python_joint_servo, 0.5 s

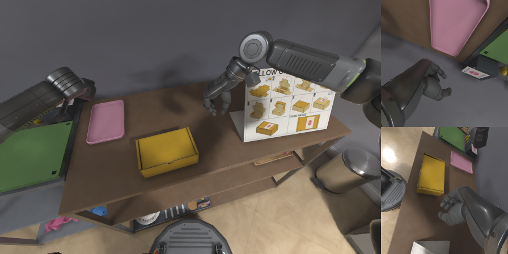R joints 96 36 -89 93 106 -71 -28, 465 -92 1016, -4 -19 -98, 11 97 -20, 11, tips 15 34 124, 21 60 125, 4 60 125, -12 61 122, -27 63 109. L joints 67 61 -66 98 29 -73 -59, 583 471 1018, 51 84 -16, -47 43 77, 17, tips 15 -24 125, 15 -69 125, 6 -44 74, -10 -40 66, -21 -39 59. Torso joints 309. Base. Head 0 49. Camera 85 2 1395, 63 0 -77, 1 -100 0
right.servo_j([1.673, 0.632, -1.550, 1.624, 1.856, -1.241, -0.487])
right.gripper.move(0.011)
right.move_thumb(0.015, 0.034, 0.124)
right.move_index(0.021, 0.060, 0.125)
right.move_middle(0.004, 0.060, 0.125)
right.move_ring(-0.012, 0.061, 0.122)
right.move_little(-0.027, 0.063, 0.109)
left.servo_j([1.172, 1.056, -1.143, 1.705, 0.504, -1.274, -1.027])
left.gripper.move(0.017)
left.move_thumb(0.015, -0.024, 0.125)
left.move_index(0.015, -0.069, 0.125)
left.move_middle(0.006, -0.044, 0.074)
left.move_ring(-0.010, -0.040, 0.066)
left.move_little(-0.021, -0.039, 0.059)
torso.move(0.309)
base.move(0.000, 0.000, 0.000)
head.move(0.006, 0.854)

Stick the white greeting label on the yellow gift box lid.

right.servo_j([1.626, 0.421, -1.543, 1.353, 1.903, -1.350, -0.765])
right.gripper.move(0.012)
right.move_thumb(0.015, 0.033, 0.124)
right.move_index(0.021, 0.061, 0.125)
right.move_middle(0.004, 0.059, 0.124)
left.servo_j([1.177, 0.978, -1.320, 1.475, 0.402, -1.223, -1.328])
left.move_thumb(0.015, -0.024, 0.124)
left.move_middle(0.006, -0.043, 0.075)
left.move_little(-0.021, -0.038, 0.060)
torso.move(0.310)
head.move(0.004, 0.852)
